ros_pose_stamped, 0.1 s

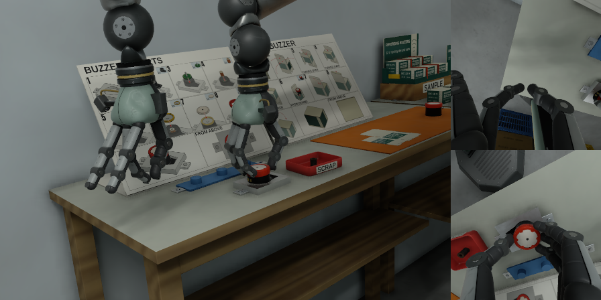R 442 -9 45, 0 1 -100, 58 82 1, 43, tips 0 -29 145, 23 21 146, 0 32 147, -23 23 145. L 504 228 96, -1 0 -100, 0 -100 0, 4, tips 0 12 145, 23 -101 130, 0 -10 147, -23 -101 131. Base. Camera -58 764 318, 58 -78 -25, -81 -58 -9
right_pose: {position: {x: 0.4423, y: -0.0093, z: 0.0454}, orientation: {x: -0.302, y: -0.953, z: -0.005, w: 0.002}}
right_gripper: {position: 0.0425}
right_thumb: {thumb_x: 0.0000, thumb_y: -0.0286, thumb_z: 0.1448}
right_index: {index_x: 0.0230, index_y: 0.0214, index_z: 0.1456}
right_middle: {middle_x: 0.0000, middle_y: 0.0316, middle_z: 0.1468}
right_ring: {ring_x: -0.0230, ring_y: 0.0230, ring_z: 0.1452}
left_pose: {position: {x: 0.5036, y: 0.2282, z: 0.0955}, orientation: {x: 1.000, y: -0.002, z: -0.006, w: 0.001}}
left_gripper: {position: 0.0041}
left_thumb: {thumb_x: 0.0000, thumb_y: 0.0119, thumb_z: 0.1448}
left_index: {index_x: 0.0230, index_y: -0.1013, index_z: 0.1304}
left_middle: {middle_x: 0.0000, middle_y: -0.0099, middle_z: 0.1466}
left_ring: {ring_x: -0.0230, ring_y: -0.1009, ring_z: 0.1307}
base: {forward: 0.0000, left: 0.0000, turn_left: 0.000}

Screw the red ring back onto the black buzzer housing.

right_pose: {position: {x: 0.4421, y: -0.0096, z: 0.0455}, orientation: {x: -0.283, y: -0.959, z: -0.003, w: 0.002}}
right_gripper: {position: 0.0280}
right_thumb: {thumb_x: 0.0000, thumb_y: -0.0160, thumb_z: 0.1417}
right_index: {index_x: 0.0230, index_y: 0.0207, index_z: 0.1454}
right_middle: {middle_x: 0.0000, middle_y: 0.0195, middle_z: 0.1441}
right_ring: {ring_x: -0.0230, ring_y: 0.0200, ring_z: 0.1444}
left_pose: {position: {x: 0.5033, y: 0.2280, z: 0.0954}, orientation: {x: 1.000, y: -0.003, z: -0.006, w: 0.001}}
left_thumb: {thumb_x: 0.0000, thumb_y: 0.0115, thumb_z: 0.1448}
left_index: {index_x: 0.0230, index_y: -0.1025, index_z: 0.1295}
left_middle: {middle_x: 0.0000, middle_y: -0.0095, middle_z: 0.1467}
left_ring: {ring_x: -0.0230, ring_y: -0.1031, ring_z: 0.1289}
base: {forward: 0.0000, left: -0.0001, turn_left: 0.000}
